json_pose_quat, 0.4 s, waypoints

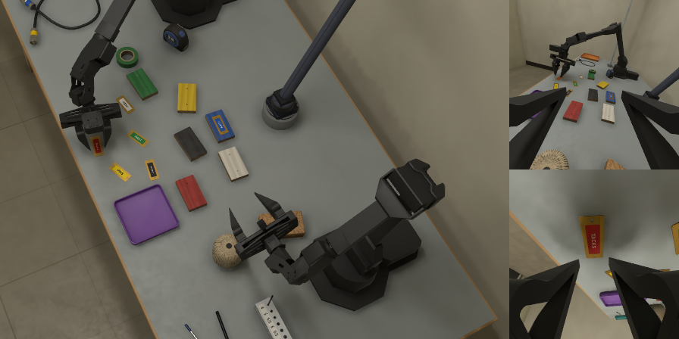R 495 -98 30, 9 46 -88, -98 18 0, 35. L 277 281 209, 6 -98 -16, -98 -9 16, 66. Camera 692 787 1603, -30 -36 -88, -88 46 11
{"right": {"position": [0.495, -0.098, 0.030], "rotation": [0.188, -0.621, 0.745, 0.155], "gripper": 0.035}, "left": {"position": [0.277, 0.281, 0.209], "rotation": [0.480, 0.598, -0.474, 0.433], "gripper": 0.066}}

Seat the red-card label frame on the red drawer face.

{"right": {"position": [0.495, -0.098, 0.015], "rotation": [0.186, -0.619, 0.747, 0.156]}}
